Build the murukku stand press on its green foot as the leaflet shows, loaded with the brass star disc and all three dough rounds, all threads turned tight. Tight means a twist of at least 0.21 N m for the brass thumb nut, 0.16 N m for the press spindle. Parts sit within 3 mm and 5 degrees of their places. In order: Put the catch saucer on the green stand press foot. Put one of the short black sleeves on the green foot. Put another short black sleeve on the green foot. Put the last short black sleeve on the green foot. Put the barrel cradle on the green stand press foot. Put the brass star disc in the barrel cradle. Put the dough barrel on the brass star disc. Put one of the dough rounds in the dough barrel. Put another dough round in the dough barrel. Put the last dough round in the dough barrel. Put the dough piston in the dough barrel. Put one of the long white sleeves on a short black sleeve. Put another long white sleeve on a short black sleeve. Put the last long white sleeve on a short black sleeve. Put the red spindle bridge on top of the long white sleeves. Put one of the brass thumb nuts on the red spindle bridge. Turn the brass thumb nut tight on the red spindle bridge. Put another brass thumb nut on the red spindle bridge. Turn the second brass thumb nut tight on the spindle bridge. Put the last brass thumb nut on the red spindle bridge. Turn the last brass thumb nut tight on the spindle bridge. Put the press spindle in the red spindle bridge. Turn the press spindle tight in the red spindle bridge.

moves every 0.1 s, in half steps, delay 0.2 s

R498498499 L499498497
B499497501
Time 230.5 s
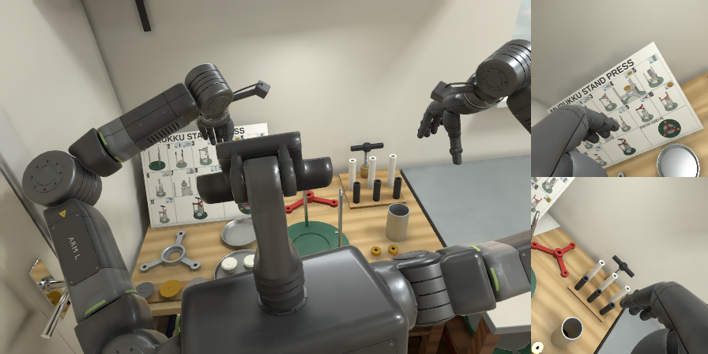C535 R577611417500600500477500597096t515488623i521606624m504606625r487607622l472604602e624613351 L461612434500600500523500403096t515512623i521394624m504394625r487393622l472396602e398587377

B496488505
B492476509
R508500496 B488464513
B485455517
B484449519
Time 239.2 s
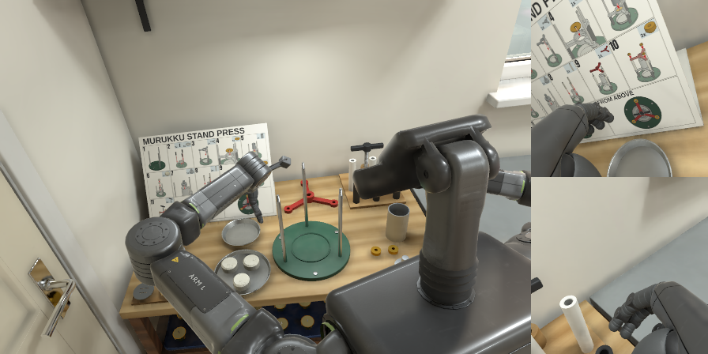C535 R584673478465575556585501552026t516527623i523568625m506569625r490540565l479539559e650647406 L462677454500600500550500413096t515524616i521382617m504382618r487381614l472385594e433623365

L469546507502496501500
L485522502
hold
hold
hold
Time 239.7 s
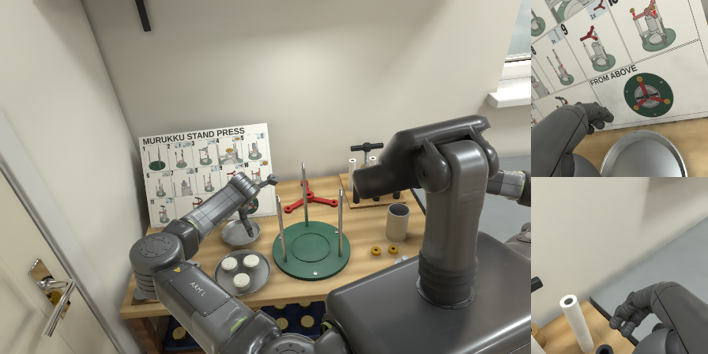C535 R584673478465575556585501552035t515522624i524572625m506572625r490540566l479539560e650647406 L456688456500600500552500415096t515524616i521382617m504382618r487381614l472385594e432629364

hold
hold
R499496497 L499496497
R497494495 L499494497
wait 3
L499514497e503500503
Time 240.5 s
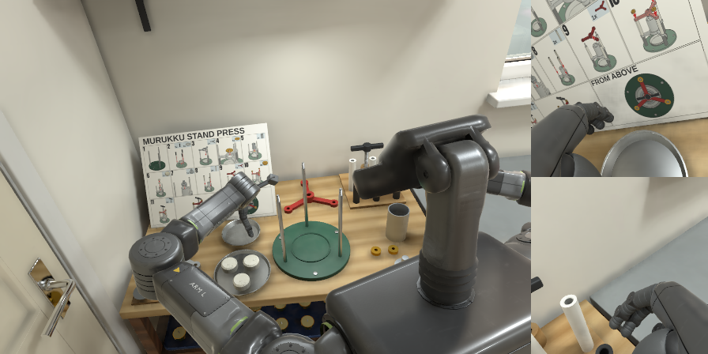C535 R584673478465575556585501552035t515522624i524572625m506572625r490540566l479539560e650647406 L456688456500600500552500414096t515524616i521382617m504382618r487381614l472385594e432629364

L499530496
L501538496
L499538497500498500500
L499532497
L499522497
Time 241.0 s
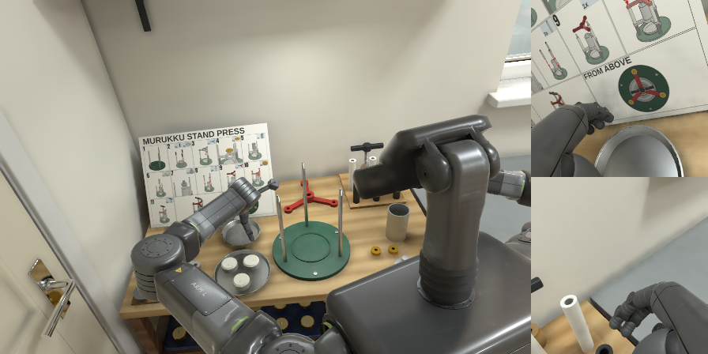C535 R584673478465575556585501552035t515522624i524572625m506572625r490540566l479539560e650647406 L456694456500600500552500415096t515524616i521382617m504382618r487381614l472385594e433632365

L501512498
hold
hold
Lt500499501i500503502m500502502r500503502l500503502
Lt500495503i500505503m500508505r500505503l500505504
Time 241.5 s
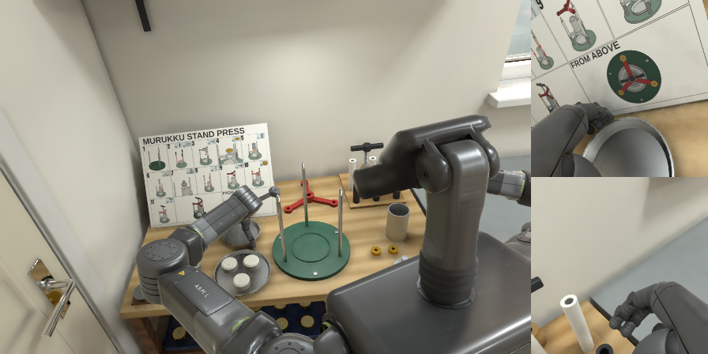C535 R584673478465575556585501552035t515522624i524572625m506572625r490540566l479539560e650647406 L456699456500600500553500415096t515524616i521382617m504382618r487381615l472385594e433634365

Li500506504m500505504r500505503l500505504
Li500503502m500505503r500505503l500505504
Lt500496501i500504501m500502500r500506504l500505503
Lt501479506i500513504m500506501
Lt502462506i499521505m500511501
Lt502456505i499524505m500512501
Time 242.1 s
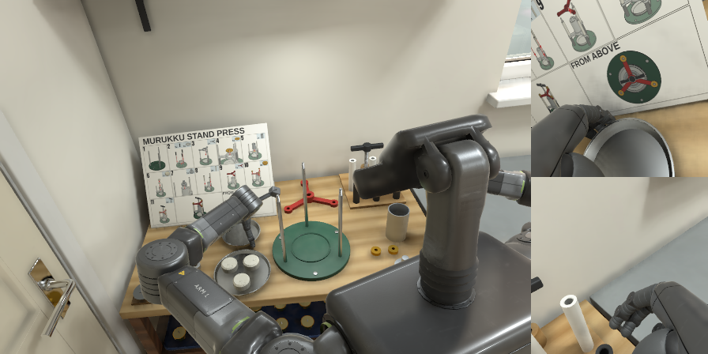C535 R584673478465575556585501552035t515522624i524572625m506572625r490540566l479539560e650647406 L456699456500600500553500415096t515520619i521387620m504389622r488390620l472394601e433634365

Li499527506m500514502r500509502l500500501
Lt500457503i499528507l500502502
hold
Li499529507r501506502
L499500497500500500500
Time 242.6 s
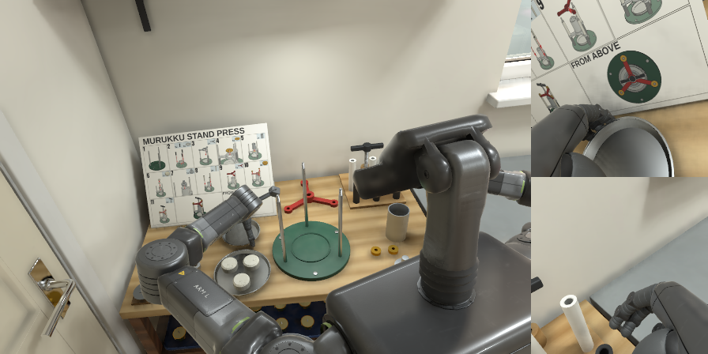C535 R584673478465575556585501552035t515522624i524572625m506572625r490540566l479539560e650647406 L456698456500600500553500415096t516516621i521387620m503390622r487392621l472396602e433633365

Lt498460503i499528507
Lt498464503i499527507m501514503r502508502
L498490499t497468503i499525507m501513503r502507502
L499470497t497472503i499521506m501512502
L509442497502502501500t496477503i498519506m501511502
